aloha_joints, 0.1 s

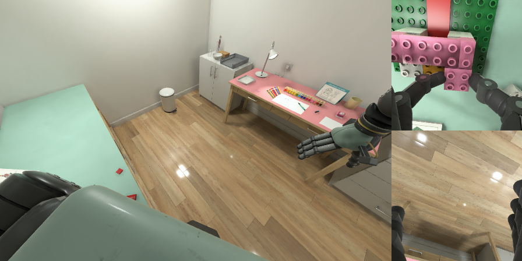R joints -39 134 40 111 -70 27 55, 491 -318 399, 0 0 -100, 0 100 0, 126, tips 0 -75 145, 23 74 147, 0 74 147, -23 74 147. L joints 3 1 99 104 -9 -104 -28, 37 628 72, 0 1 -100, -46 -89 -1, 25, tips 0 23 144, 23 -89 140, 0 -20 146, -23 -101 131. Torso joints 856. Base. Head 20 49. Camera 126 26 799, 62 22 -75, 34 -94 0
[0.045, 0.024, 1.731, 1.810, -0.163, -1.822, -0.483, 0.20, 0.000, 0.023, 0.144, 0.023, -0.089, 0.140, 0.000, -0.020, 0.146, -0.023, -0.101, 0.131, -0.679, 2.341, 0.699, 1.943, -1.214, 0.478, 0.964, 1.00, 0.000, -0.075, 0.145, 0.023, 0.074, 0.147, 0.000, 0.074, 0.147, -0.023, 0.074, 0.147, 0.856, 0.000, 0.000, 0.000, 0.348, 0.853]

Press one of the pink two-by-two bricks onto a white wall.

[0.044, 0.023, 1.729, 1.805, -0.163, -1.815, -0.481, 0.08, 0.000, -0.001, 0.134, 0.023, -0.093, 0.137, 0.000, 0.015, 0.128, -0.023, -0.105, 0.126, -0.679, 2.342, 0.700, 1.943, -1.215, 0.479, 0.965, 1.00, 0.000, -0.075, 0.145, 0.023, 0.074, 0.147, 0.000, 0.074, 0.147, -0.023, 0.074, 0.147, 0.855, 0.000, 0.000, 0.000, 0.347, 0.853]
